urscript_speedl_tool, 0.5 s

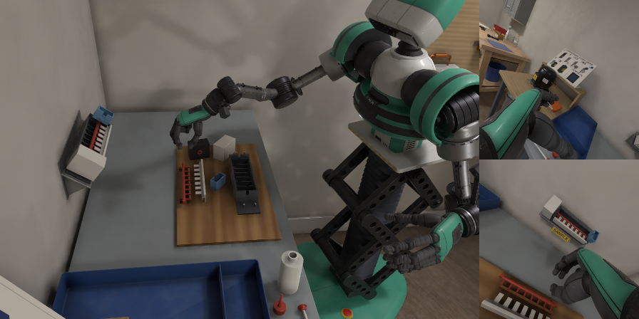R -138 696 1053, -16 99 -5, -98 -16 -11, 16, tips 15 31 124, 24 61 126, 6 62 126, -10 40 66, -22 39 59. L 325 572 572, -91 32 27, 32 11 94, 96, tips 15 12 123, 21 -106 124, 4 -106 125, -13 -107 122, -28 -104 102. Base. Camera 866, 3 58 82, 100 -5 0

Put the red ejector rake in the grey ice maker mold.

speedl(in_tool([0.002, -0.007, 0.080, -0.01, -0.05, -0.01]), a=5) # right
rq_move(219) # right
set_thumb([0.000, 0.005, 0.000]) # right
set_index([0.000, -0.001, -0.001]) # right
set_middle([0.000, -0.002, 0.000]) # right
set_ring([0.000, 0.001, -0.002]) # right
set_little([0.000, 0.000, 0.000]) # right
speedl(in_tool([0.000, 0.000, 0.000, 0.00, 0.00, 0.00]), a=5) # left
rq_move(0) # left
set_thumb([0.000, 0.000, 0.000]) # left
set_index([0.000, 0.000, 0.000]) # left
set_middle([0.000, 0.000, 0.000]) # left
set_ring([0.000, 0.000, 0.000]) # left
set_little([0.000, 0.000, 0.000]) # left
set_base([0.000, 0.000, 0.000])
